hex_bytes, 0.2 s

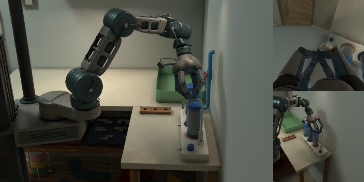R 189 572 1251, 12 80 -59, 62 41 67, 3, tips 0 -11 153, 10 0 153, 0 11 154, -11 0 154. Base. Camera 812, -1 40 92, 100 3 0

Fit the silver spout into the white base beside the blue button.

8098167E078D94E92DFFF800800800800800800800800800800800800800800800
